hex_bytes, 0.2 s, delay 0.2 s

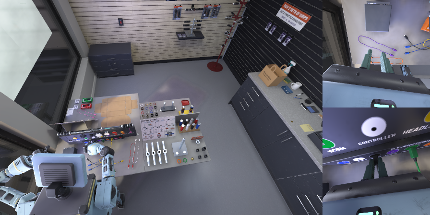R -746 1590 566, -10 80 59, 99 1 16, 12. L -981 1395 332, 0 100 8, 100 0 -3, 26. Base. Camera 1642, 3 82 57, 100 -3 0

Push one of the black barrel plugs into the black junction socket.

7CE8117DB80380D805C40800800800800800800C48804801801
